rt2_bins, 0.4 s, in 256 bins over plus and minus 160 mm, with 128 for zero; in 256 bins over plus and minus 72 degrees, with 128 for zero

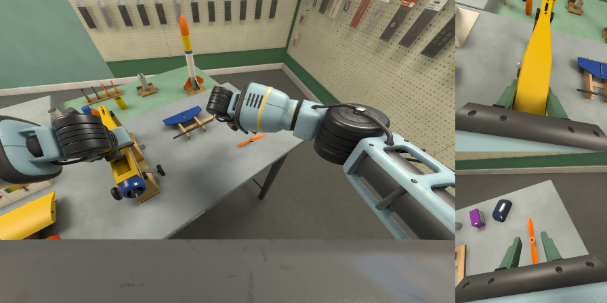R 622 -95 97, 32 -56 -77, -86 -51 1, 40. L 480 350 143, 49 36 -79, 59 -81 0, 51. Base. Head 0 53. Camera 179 0 524, 60 0 -80, 0 -100 0

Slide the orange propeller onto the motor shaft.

0 134 125 96 128 128 122 162 128 128 128 128 128 128 159 128 128 128 128 128
